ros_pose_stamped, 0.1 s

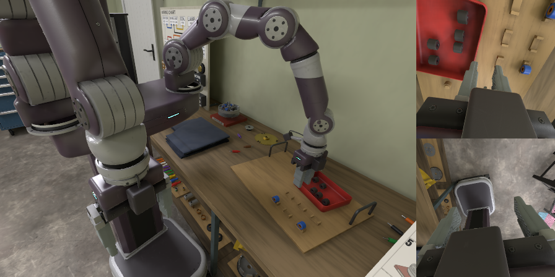R 376 -171 236, 0 0 -100, 0 -100 0, 94. L 471 343 76, 0 0 -100, -34 -94 0, 28. Base. Camera 627 -252 555, -61 60 -51, 70 72 1
right_pose: {position: {x: 0.3762, y: -0.1705, z: 0.2356}, orientation: {x: 1.000, y: 0.000, z: -0.001, w: 0.001}}
right_gripper: {position: 0.0940}
left_pose: {position: {x: 0.4710, y: 0.3431, z: 0.0760}, orientation: {x: -0.985, y: 0.172, z: 0.000, w: 0.001}}
left_gripper: {position: 0.0277}
base: {forward: 0.0000, left: 0.0000, turn_left: 0.000}

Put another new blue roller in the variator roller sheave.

right_pose: {position: {x: 0.3765, y: -0.1706, z: 0.2356}, orientation: {x: 1.000, y: 0.000, z: 0.000, w: 0.000}}
left_pose: {position: {x: 0.4506, y: 0.2995, z: 0.0755}, orientation: {x: -0.985, y: 0.173, z: 0.002, w: -0.002}}
base: {forward: 0.0000, left: 0.0001, turn_left: 0.000}
